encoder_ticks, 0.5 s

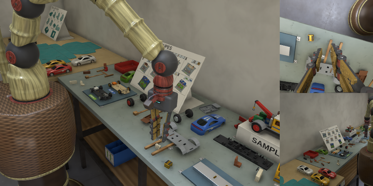R joints 61 22 31 79 1 48 -80, 336 -541 99, 1 2 -100, -32 95 2, 24. Torso joints 189. Base. Camera -158 -1096 647, 52 72 -46, 81 -58 1
2742,2303,2396,2952,2064,2597,1134,24,189,0,0,2048

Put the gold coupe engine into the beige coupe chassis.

2773,2402,2370,2855,2051,2614,1175,24,189,0,0,2048
